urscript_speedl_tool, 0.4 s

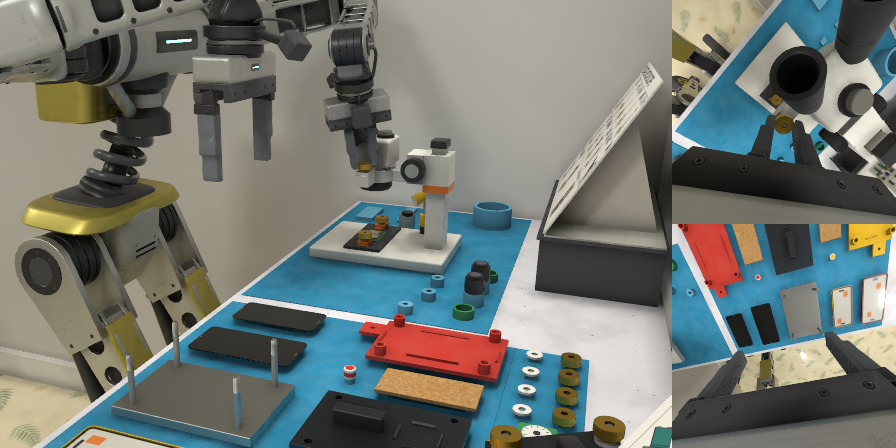R -111 174 815, 0 100 0, -36 0 -93, 110. L 53 271 1278, 14 97 19, 97 -17 16, 25. Base. Camera 1211, 0 30 96, 100 -1 0

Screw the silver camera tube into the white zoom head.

speedl(in_tool([0.000, 0.000, 0.000, 0.00, 0.00, 0.00]), a=5) # right
rq_move(0) # right
speedl(in_tool([0.000, 0.001, -0.006, 0.00, 0.01, 0.00]), a=5) # left
rq_move(162) # left
set_base([0.000, 0.000, 0.000])
